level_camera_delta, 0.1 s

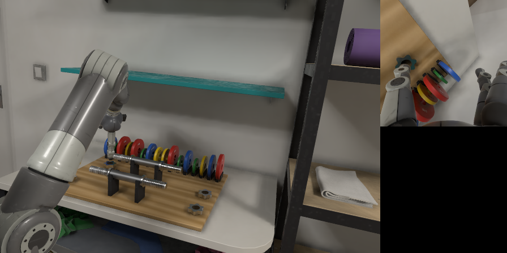R -350 400 1227, -28 85 45, -45 -53 72, 152, tips 0 -93 176, 30 125 157, 0 90 178, -30 125 157. Base. Camera 522, 2 24 97, 100 -9 0

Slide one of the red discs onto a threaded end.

R498523505t500500500i500500500m500500500r500500500 B500500500
